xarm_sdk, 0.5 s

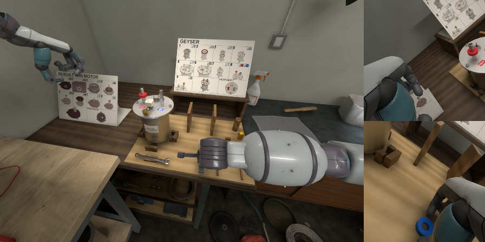R 611 -6 21, 1 1 -100, 100 -1 1, 27, tips 24 25 133, 25 90 135, 9 54 93. L 629 511 371, 0 1 -100, -98 20 0, 24, tips 24 -27 133, 25 -89 135, 9 -55 93. Base. Head 11 40. Camera 228 16 574, 76 14 -64, 19 -98 0
right.set_servo_cartesian([610.6, -6.2, 20.9, 179.4, -0.4, 89.6])
right.set_gripper_position(190)
right.move_thumb(23.9, 25.4, 133.0)
right.move_index(24.8, 90.4, 134.7)
right.move_middle(8.6, 54.2, 92.9)
left.set_servo_cartesian([628.8, 511.2, 371.4, -180.0, 0.4, -101.5])
left.set_gripper_position(172)
left.move_thumb(24.3, -27.2, 133.4)
left.move_index(25.2, -88.9, 135.1)
left.move_middle(8.9, -54.6, 93.0)
base.move(0.0, 0.0, 0.0)
head.move(10.8, 39.7)

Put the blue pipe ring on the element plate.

right.set_servo_cartesian([610.9, -5.9, 16.7, 179.4, -0.5, 89.7])
right.set_gripper_position(188)
right.move_thumb(23.8, 25.3, 133.0)
right.move_index(24.8, 90.1, 134.8)
right.move_middle(8.6, 53.5, 92.7)
left.set_servo_cartesian([628.9, 511.4, 371.6, -180.0, 0.4, -101.5])
left.set_gripper_position(174)
left.move_thumb(24.7, -26.9, 132.8)
left.move_index(25.2, -88.8, 135.0)
left.move_middle(8.9, -54.6, 92.6)
